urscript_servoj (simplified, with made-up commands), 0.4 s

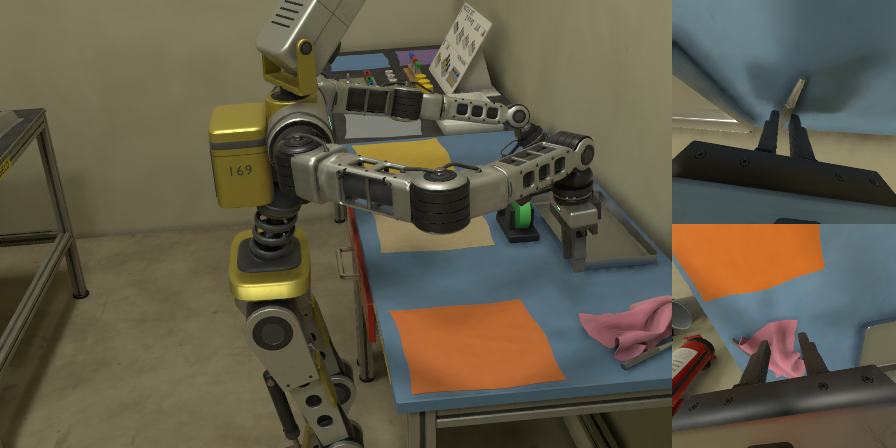R joints 94 52 -93 86 -91 86 -146, 520 -297 1021, 10 0 -99, 0 100 0, 40. L joints 72 26 -77 28 96 -44 -30, 714 299 907, 57 -23 -79, 38 93 0, 15. Torso joints 459. Base. Camera 41 -1479 1713, 4 90 -44, 100 -8 -6
right: servoj([1.6408, 0.9013, -1.6208, 1.5005, -1.5852, 1.4930, -2.5398])
right: rq_move(162)
left: servoj([1.2626, 0.4488, -1.3385, 0.4830, 1.6756, -0.7670, -0.5277])
left: rq_move(219)
set_torso([0.459])
set_base([0.000, 0.000, 0.0000])

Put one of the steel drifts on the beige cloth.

left: servoj([1.2595, 0.4448, -1.3384, 0.4772, 1.6761, -0.7661, -0.5310])
left: rq_move(185)
set_base([0.000, 0.000, 0.0001])
